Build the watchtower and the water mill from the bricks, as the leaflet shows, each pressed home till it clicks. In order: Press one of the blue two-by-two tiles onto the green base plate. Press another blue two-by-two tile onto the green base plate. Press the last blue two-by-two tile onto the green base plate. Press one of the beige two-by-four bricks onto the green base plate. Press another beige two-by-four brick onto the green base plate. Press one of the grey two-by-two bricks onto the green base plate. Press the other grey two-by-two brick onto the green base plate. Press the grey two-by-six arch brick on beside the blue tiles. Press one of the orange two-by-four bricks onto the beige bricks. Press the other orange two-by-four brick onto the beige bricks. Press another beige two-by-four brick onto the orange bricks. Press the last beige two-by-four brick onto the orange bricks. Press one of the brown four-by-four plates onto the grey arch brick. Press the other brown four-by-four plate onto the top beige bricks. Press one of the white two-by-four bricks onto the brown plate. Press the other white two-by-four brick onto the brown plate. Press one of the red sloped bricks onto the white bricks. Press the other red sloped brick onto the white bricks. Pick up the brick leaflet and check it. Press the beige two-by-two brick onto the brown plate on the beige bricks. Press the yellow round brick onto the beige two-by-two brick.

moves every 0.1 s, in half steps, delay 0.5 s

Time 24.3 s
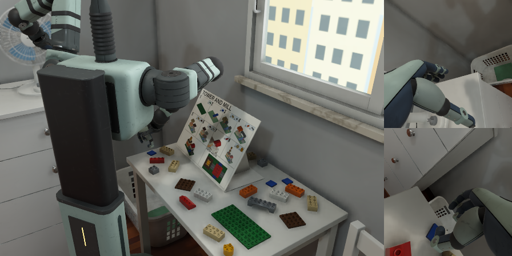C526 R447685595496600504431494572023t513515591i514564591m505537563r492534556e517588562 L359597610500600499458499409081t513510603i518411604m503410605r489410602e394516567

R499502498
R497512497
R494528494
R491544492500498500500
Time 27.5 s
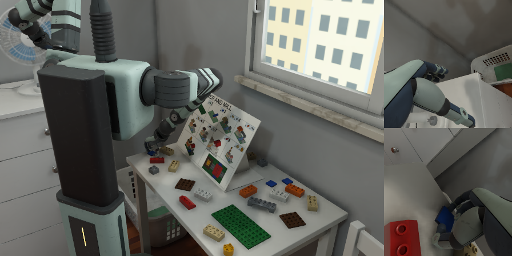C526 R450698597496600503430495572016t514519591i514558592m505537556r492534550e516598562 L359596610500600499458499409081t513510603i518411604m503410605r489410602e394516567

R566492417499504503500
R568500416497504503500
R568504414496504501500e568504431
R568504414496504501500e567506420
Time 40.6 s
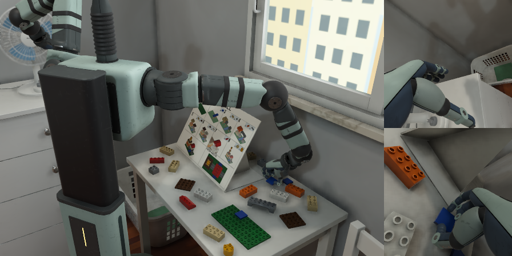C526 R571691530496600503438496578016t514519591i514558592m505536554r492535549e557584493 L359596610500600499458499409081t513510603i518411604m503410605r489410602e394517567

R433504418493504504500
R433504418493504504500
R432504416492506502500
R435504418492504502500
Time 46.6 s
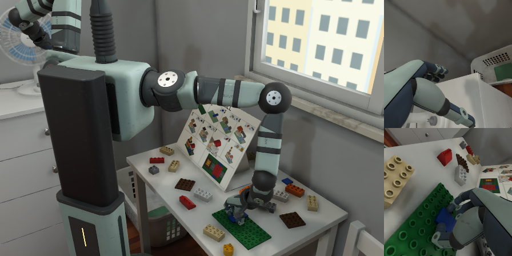C526 R532695481498600502447497585016t514519591i515558593m505537552r492537547e554584475 L359596610500600499459499409081t513510603i518411604m503410605r489410602e394517567

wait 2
Rt502521491i504478487
Rt500509497i501490496
Rt500499500i501500500
Ri500501500
hold
Rt500498500i500502500
Rt500497500i500503500
Rt500496500i500503500
R497498499i500503500
R497496499
R499492498
R499486498t500502500m500499504r500498503
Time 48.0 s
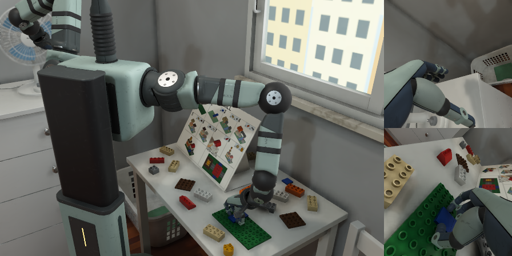C526 R532695481498600502447497585018t514518590i515560593m505537552r492537547e554584475 L359596610500600499458499409081t513510603i518411604m503410605r489410602e394517567

R498482501t500503500i499499499m500500505r500499504
R507478508502500499500m500501506r500499504
R518474517m500500505r500499505
R539478538i500499500m500500505r500499504
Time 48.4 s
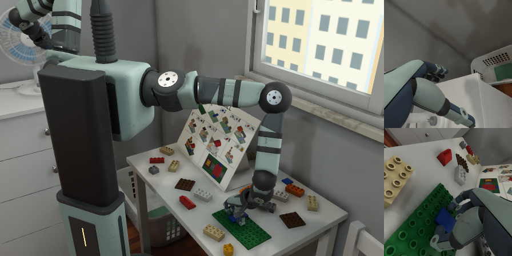C526 R532694481498600502447497585022t514515591i515562593m505537552r492537547e554584475 L359596610500600499458499409081t513510603i518411604m503410605r489410602e394517567

R560484559502502499500i500499500r500499504
R574488571m500500502
R578492576502502499500
R580492576503502497500
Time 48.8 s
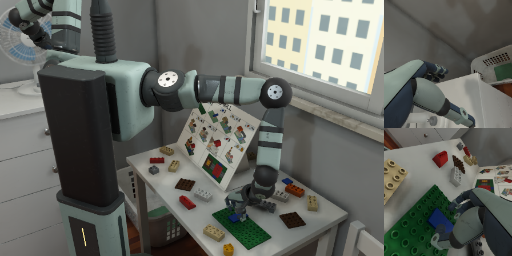C526 R534690483498600503447497585019t514518591i514562592m505537559r492535551e555581479 L359596610500600499458499409081t513510603i518411604m503410605r489410602e394517567

R579492574
R578492576503502497500
R581492578503502497500
R578492576503502497500
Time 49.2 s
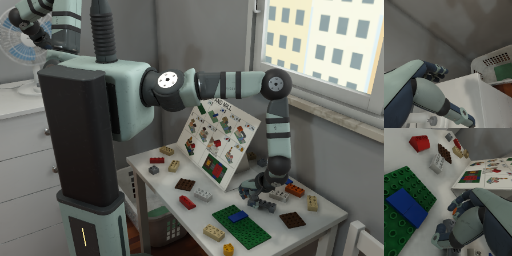C526 R550688498499600504448496585018t514518591i514561592m505537562r492534555e556577485 L359596610500600499458499409081t513510603i518411604m503410605r489410602e394517567

R578492574503502497500
R577492572
R574492569501502497500
R560492559503502495500
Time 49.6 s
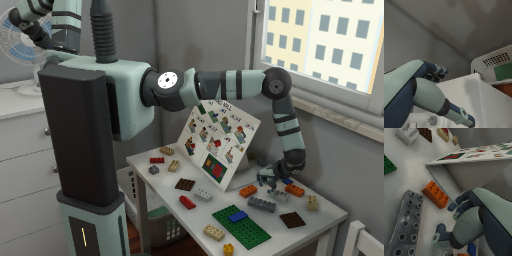C526 R568686514501600507449495586018t514518591i514561592m505537562r492534555e556578486 L359596610500600499458499409081t513510603i518411604m503410605r489410602e394517567

R543492545
R523494526
R507496510
hold
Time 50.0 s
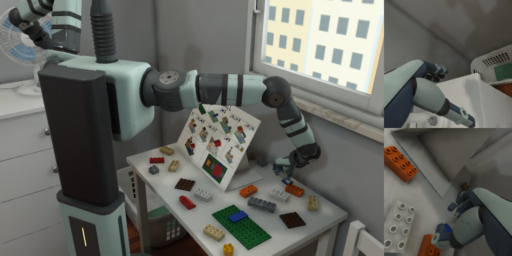C526 R585685530502600508450494586018t514518591i514561592m505537562r492534555e557587489 L359596610500600499458499409081t513510603i518411604m503410605r489410602e394517567

hold
R494512502t500499500i500501500
R493526504t500496500i500503500
R493542504
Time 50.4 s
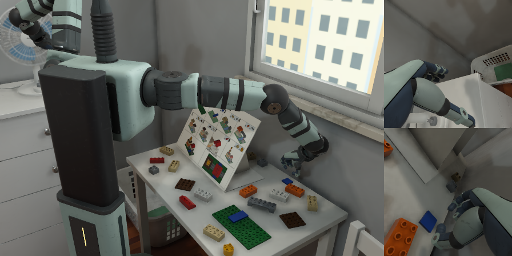C526 R591685536503600508450494587018t514518591i514561592m505537562r492534555e557592492 L359596610500600499458499409081t513510603i518411604m503410605r489410602e394517567

R493552504
R494546502498500501500
R496534499
R497516499
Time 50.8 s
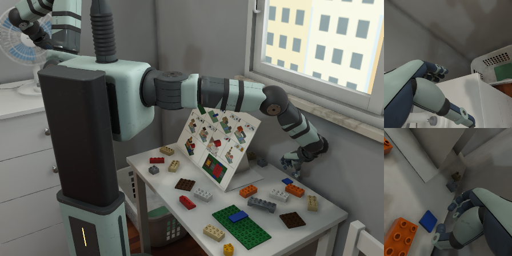C526 R591688537503600509450494586019t514517591i514562592m505537562r492534555e557594493 L359596610500600499459499409081t513510603i518411604m503410605r489410602e394517567

R497504499t499500500
hold
hold
Rt500501500i500498500
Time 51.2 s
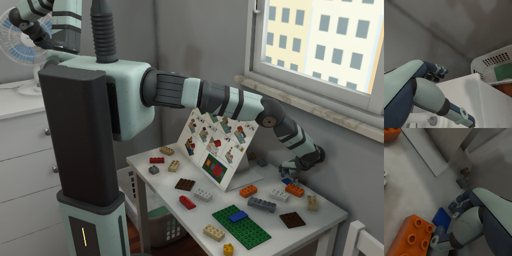C526 R590698538503600508450495586023t514514591i514564592m505537562r492534555e554606495 L359596610500600499458499409081t513510603i518411604m503410605r489410602e394517567

Rt500504500i500495500
hold
Rt500504500i500495500
Ri501495500
Rt500499500i500498499
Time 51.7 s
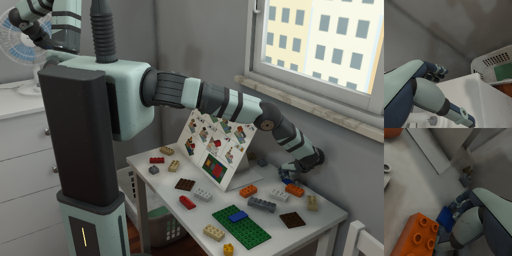C526 R590698537503600508450495587023t514515590i514563592m505537562r492534555e554607495 L359596610500600499458499409081t513510603i518411604m503410605r489410602e394517567

Rt500502499i501496498m500500499r500500499
Rt500505499i501494497m500500497r500500497
Rt501506499
Rt501507498i501492497m500500497
Rt501507498m500500497r500500498
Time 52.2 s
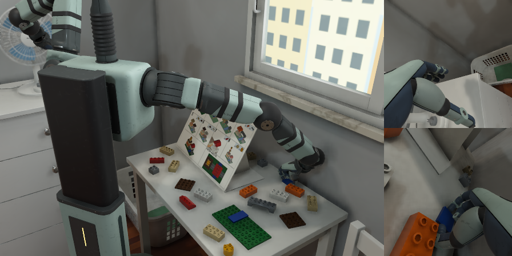C526 R590698537503600508450495586017t513518590i514558592m505537562r492534555e554607496 L359596610500600499458499409081t513510603i518411604m503410605r489410602e394517567

Rr500500498
Rm500500497r500500498
R497496499
R497480499m500500498r500500498
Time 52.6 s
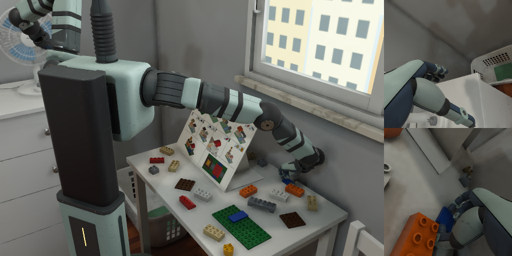C526 R590698537503600508450495586017t513518591i514558591m505537559r492534553e554607495 L359596610500600499458499409081t513510603i518411604m503410605r489410602e394517567

R494462495m500500498
R480456483
R463460470498500501500m500501498r500501498
R453466458
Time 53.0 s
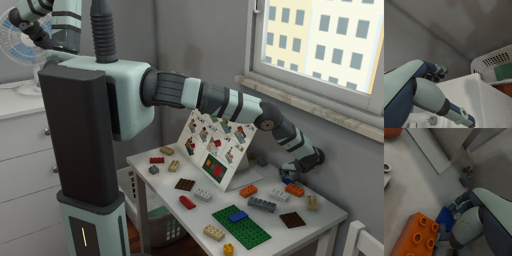C526 R590698537503600508450495586016t514518591i514558592m505537556r492534550e554606495 L359596610500600499458499409081t513510603i518411604m503410605r489410602e394517567

R439478444497498503500
R427490433497498503500
R421494428495500504500i501492497r500501499
R421496426495500504500
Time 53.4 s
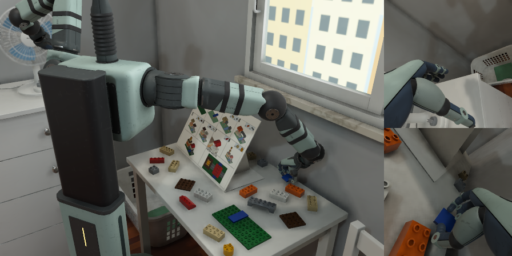C526 R587691534503600507450495586016t514519591i514558592m505537554r492534549e557593492 L359596610500600499458499409081t513510603i518411604m503410605r489410602e394517567

R420500424495498504500
R420500424493498504500e497478499
R420500424493498504500
R421498426495498504500
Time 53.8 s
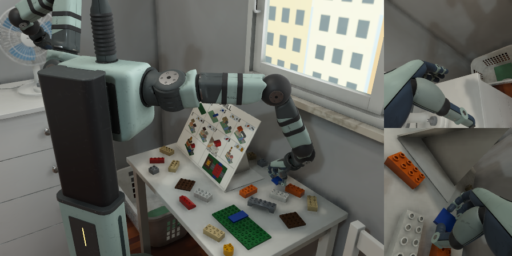C526 R572687521501600505450496586017t514519591i514558592m505538553r492535547e557580487 L359596610500600499459499409081t513510603i518411604m503410605r489410602e394517567

R423500428495498504500
R422500426495498504500
R422500426495498504500
R421500428
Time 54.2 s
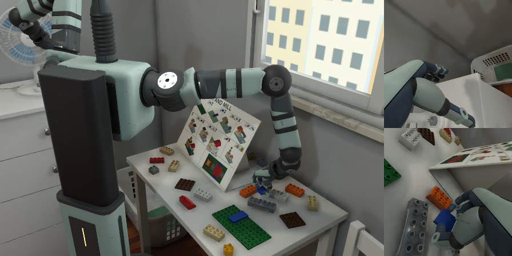C526 R555687505499600501449499586017t514519591i514558592m505538553r492536546e556575487 L359596610500600499458499409081t513510603i518411604m503410605r489410602e394517567

R424504431497500503500
R432512437497500503500
R453522456
R474526477
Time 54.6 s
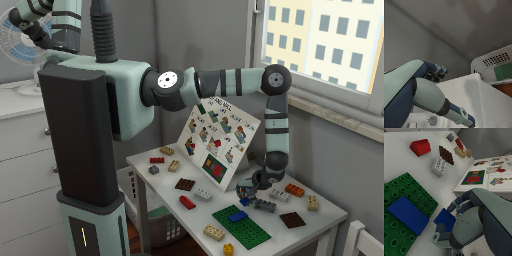C526 R538687489496600497448501585017t514519591i514558592m505538553r492536546e556576486 L359596610500600499458499409081t513510603i518411604m503410605r489410602e394517567

R489516491
hold
R500500500
hold
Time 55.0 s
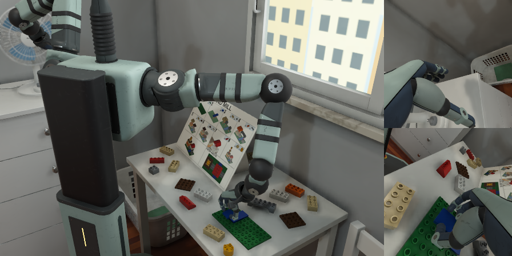C526 R524690477494600495448501585017t514519591i514558592m505538553r492536546e555582479 L359596610500600499458499409081t513510603i518411604m503410605r489410602e394517567

R500500500498500501500t499507497i501492498
R501502502496498501500
R506506505494498502500
R508506506494498502500
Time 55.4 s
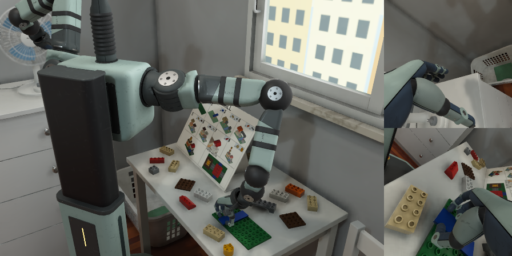C526 R523692476494600495447501585017t514519591i514558592m505538553r492536546e555583477 L359596610500600499458499409081t513510603i518411604m503410605r489410602e394517567

R506506505495498504500
R503508501
R500508500498500501500
hold
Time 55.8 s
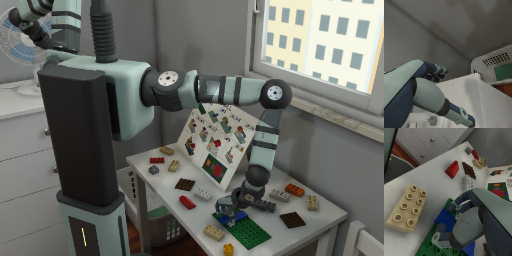C526 R524693476493599492447503585016t514519591i514558593m505538553r492536546e555583478 L359596610500600499458499409081t513510603i518411604m503410605r489410602e394517567

hold
hold
R498502501
R498500501
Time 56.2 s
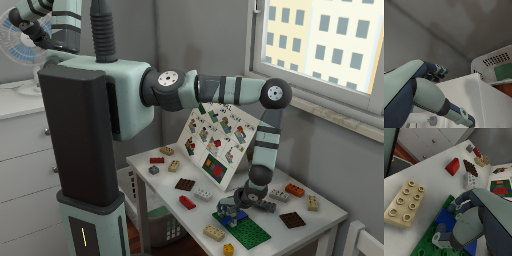C526 R525695477491599490446504584016t513519591i514559593m505538553r492536546e555583478 L359596610500600499458499409081t513510603i518411604m503410605r489410602e394517567

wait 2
R497500499512500490500t501512495i503485493m500500501r500500501
R497500499522500483500t502520491i504479488
R497508497517500486500t502522489i505476485
R497518499t502524489i504475485
R497524499m500500499
R499528498t503524489
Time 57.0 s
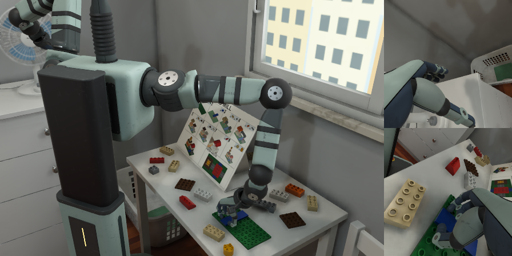C526 R525695477492599490446504584016t513519591i514558593m505538553r492536546e555583477 L359596610500600499459499409081t513510603i518411604m503410605r489410602e394517567

Rr500500499
hold
R499514496
R499504496
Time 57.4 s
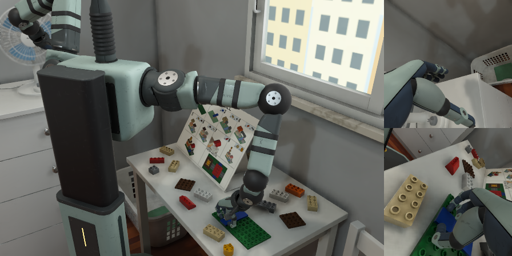C526 R525695477500600500446500584017t514519591i515558592m505538554r492536547e554585473 L359596610500600500458500409081t513510603i518411604m503410605r489410602e394516567

R499502496
hold
hold
hold
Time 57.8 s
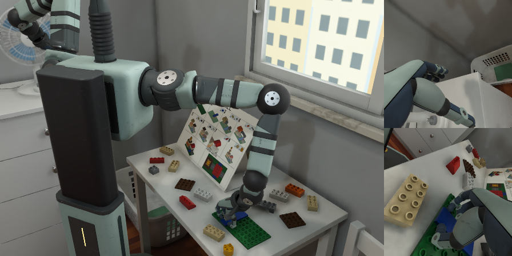C526 R525695478500600499446501584017t514518590i515558591m505538553r492536547e554585474 L358597610500600499459499409081t513510603i518411604m503410605r489410602e394517568

R499500498
hold
hold
hold
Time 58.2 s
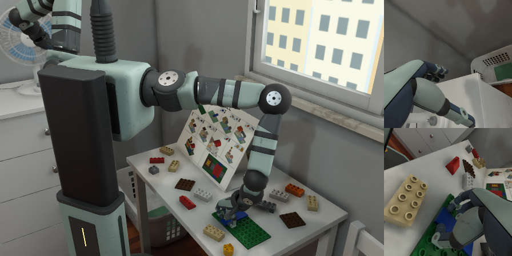C526 R525695478500600500446500584016t514519591i515558592m505538553r492536546e554585474 L359596610500600499459499409081t513510603i518411604m503410605r489410602e394517567

R497500499
hold
hold
hold
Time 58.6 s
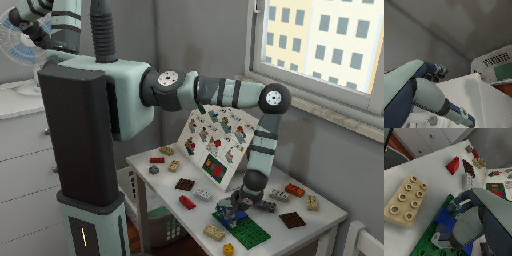C526 R525695478500600500446500584016t514519592i515557593m505538553r492536546e554585474 L359596610500600499458499409081t513510603i518411604m503410605r489410602e394517567

Ri504477485
Rt501512495i501488494
Rt501500500i500499500
R500500500t501499500i501500500
Rt500499500i500501500
Rt500498500i500502500
Rt500497500i500503500
Rt499496500i500503500
Ri500503500
R497498499t499497500i500503500
R497494497
R499490496t500501500
R499486498t500503500i499500500m500499504r500499504
R498478501t501504499i499499499m500498506r500498506
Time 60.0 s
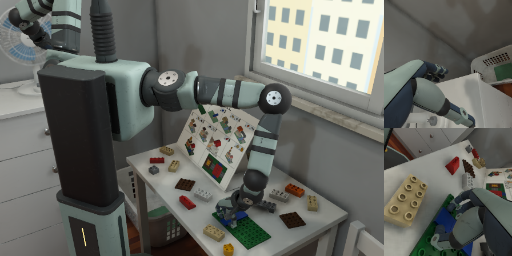C526 R525695478500600500446500584021t514515591i515560592m505538553r492536546e554585474 L359596610500600499458499409081t513510603i518411604m503410605r489410602e394517567

R497466499m500499507r500498507
R497470499m500500505
Rt500501500m500500504r500500503
Rt500501500i500499500r500500502
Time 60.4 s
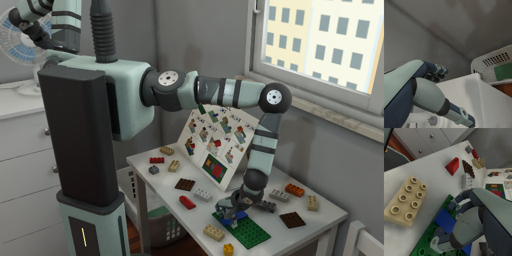C526 R525694477500600500446500584024t513514592i515562592m505538553r492536547e554584476 L359596610500600499458499409081t513510603i518411604m503410605r489410602e394517567

hold
hold
Rt500499501i499501502m500500501
Rt500495507i500508509m499501512
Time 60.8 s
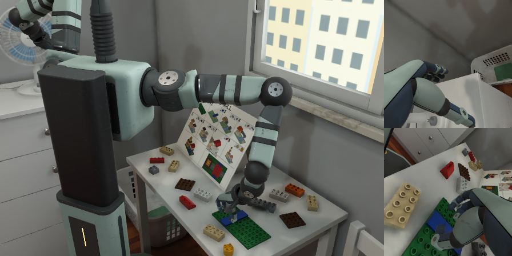C526 R525688477500600499446500584019t514517591i514561591m505537560r492534554e555582480 L359596610500600499458499409081t513510603i518411604m503410605r489410602e394517567

Rt501484513i501519513m499510529
Rt501476512i503524510m499536540
Rt501476506i505519504m501547531
Rt498485500i503510500m501544515
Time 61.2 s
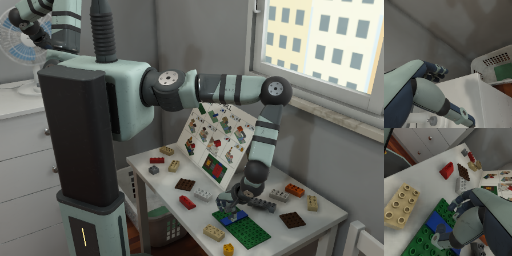C526 R525688477500600500446500584018t514518591i514561592m505536562r492534555e555582480 L359596610500600499458499409081t513510603i518411604m503410605r489410602e394517567

Ri504504500
Rm500511500
Rm500504500
R495490506t500505502i501498501m500499500
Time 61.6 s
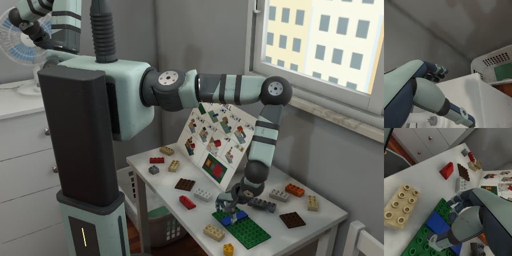C526 R525688477500600500446500584066t515496605i516585605m504563603r492534555e555582480 L359596610500600499458499409081t513510603i518411604m503410605r489410602e394517567

R491476518t500511503i500498501m500495501
R479472540t500504501m500499500
R466480567500498500500i500497500m500497500
R457490585500496500500t500505501
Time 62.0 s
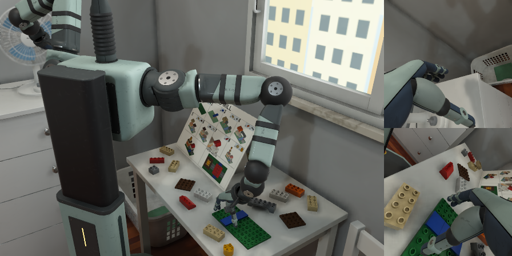C526 R525688477500600500446500584081t513490603i520588605m505589605r492534555e555582480 L359596610500600499458499409081t513510603i518411604m503410605r489410602e394517567

R453496592500494500500t500513502i500495501m500493500r500500498
R453498596500494500500t500498500i500502499m500499500r500500501
R451498599500494500500m500501500r500500501
R453498596500492500500r500500501
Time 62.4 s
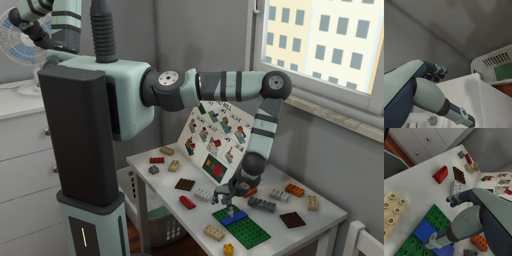C526 R521684486500600500446500584077t513496605i520585606m505586606r492534555e556578487 L359596610500600499458499409081t513510603i518411604m503410605r489410602e394517567

R451498597500492500500
R451500597501492502500
R453500596501492502500
R454498596500492500500
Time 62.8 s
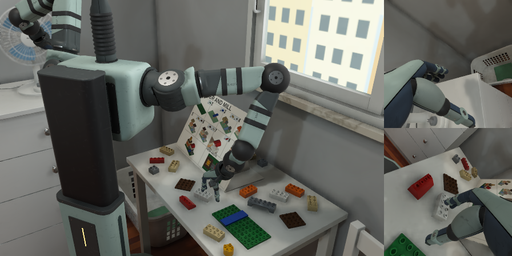C526 R511684507500600499442501581071t512498606i520580607m505583606r492534555e557576494 L359596610500600499458499409081t513510603i518411604m503410605r489410602e394517567

R453498598502492499500
R451500599502492499500
R451500599500492500500
R453498596500492500500
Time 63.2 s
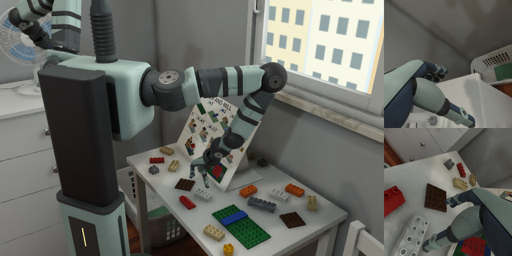C526 R501684528500600499437501578076t512494605i520581607m505584605r492534555e557579504 L359596610500600499458499409081t513510603i518411604m503410605r489410602e394517567

R452498595501494502500
R452500595501494502500
R454500594500494500500
R454498596500494500500
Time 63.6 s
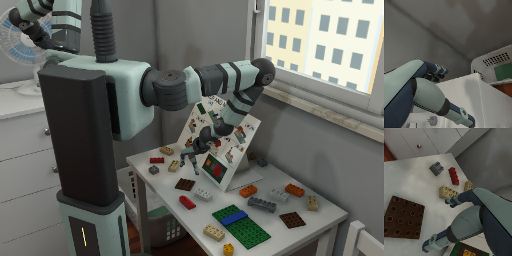C526 R492685550501600499432501574076t512494605i520581607m505584605r492534555e550579528 L359596610500600499458499409081t513510603i518411604m503410605r489410602e394517567

R454498596502494499500e446504550
R456500593502494499500e445506546
R457500591500494500500e446512542
R464500578e452512534
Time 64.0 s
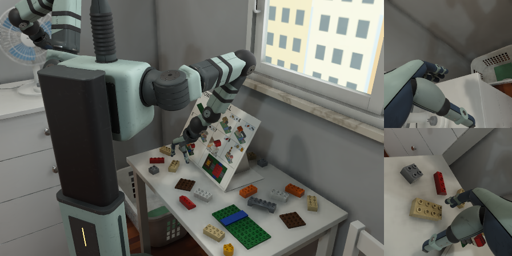C526 R481685572500600499429501570076t512494605i520581607m505584605r492534555e537577546 L359596610500600499458499409081t513510603i518411604m503410605r489410602e394517567

R470500560500498500500
R482498537502498499500
R494498514
hold
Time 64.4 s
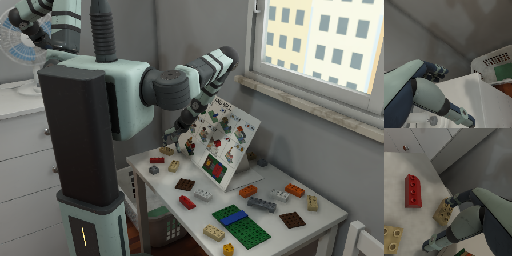C526 R472685593500600499426501567076t512494605i520581607m505584605r492534555e526578557 L359596610500600499458499409081t513510603i518411604m503410605r489410602e394516567

hold
hold
hold
hold
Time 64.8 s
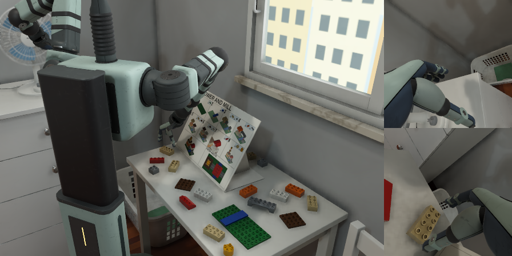C526 R467685602500600499425501566076t512494605i520581607m505584605r492534555e520579561 L359597610500600499458499409081t513510603i518411604m503410605r489410602e394517567

R503500497
hold
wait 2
R500510485501496502500t500502500m500499500
R499522475501494502500t500503501i500504499
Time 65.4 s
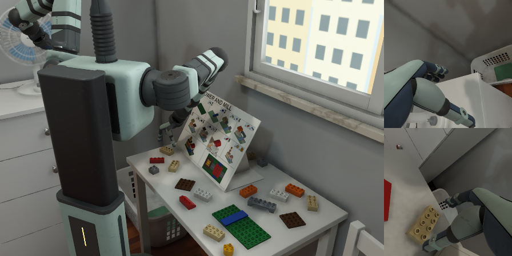C526 R468685602500600500425500566076t512494605i520582607m505584605r492534555e520579560 L359596610500600499458499409081t513510603i518411604m503410605r489410602e394517567

R500530479t500512502i500499500m500494500r500500498
R499532490t500500499i500502499m500499500r500500501
R499522496t500502500m500499500r500500501
Rt500509500i500497501m500495500r500500499
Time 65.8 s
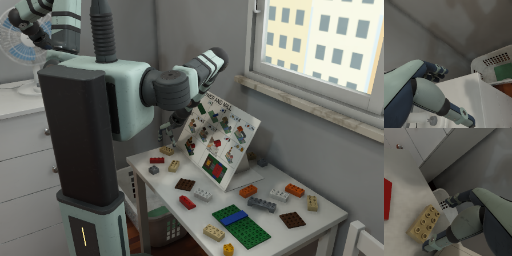C526 R468686601500600500424500565076t512494605i520582607m505584605r492534555e520580560 L359596610500600499458499409081t513510603i518411604m503410605r489410602e394517567

Rt500496500i500500499m500501500r500501500
R501498497t500495499r499500500
Ri500501499r500500501
Rt500497499i500505499m500498500
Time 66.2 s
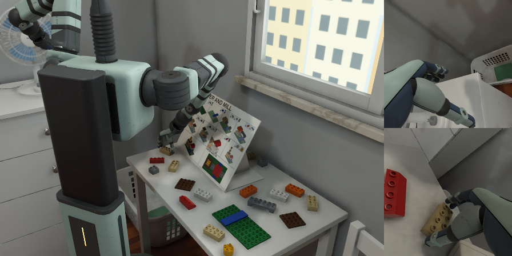C526 R468692598499600500423500564071t512499605i520583606m505582606r492534556e520585561 L359596610500600499458499409081t513510603i518411604m503410605r489410602e394517567

R501500497t500503500i500502499m500496500
R499502498t500504500i500502499
Rt500504500i500501499m500496500
R500502500t500503500m500495500
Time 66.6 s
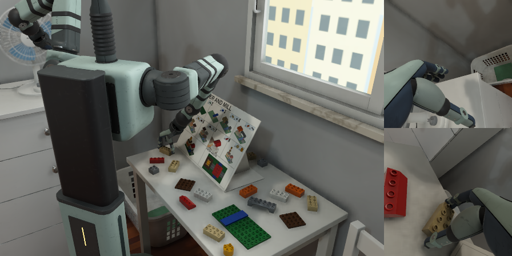C526 R468692598500600500423500564072t512497605i519580607m505582606r491534555e520585561 L359596610500600499458499409081t513510603i518411604m503410605r489410602e394517567

Rt500503500
R501500497t500503500i501507498m500495500
Rt500499500m501500500
Rt500507500i500503499m500496499r500500499
